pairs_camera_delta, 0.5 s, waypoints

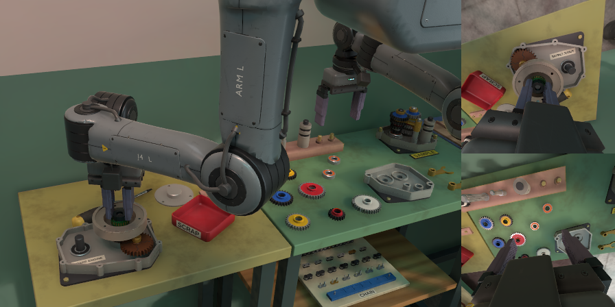R 264 -91 1249, -5 87 50, 91 -16 38, 94. L -215 111 979, -6 87 50, -100 -6 0, 25. Base. Camera 682, 5 -87 -50

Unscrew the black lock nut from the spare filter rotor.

R: position x=+0 y=+0 z=-1 | L: position x=-1 y=+0 z=+0 rotation rx=+0.9 ry=-14.9 rz=-8.5 grip=-25 | base forward=+0 left=+1 turn_left=+0.0
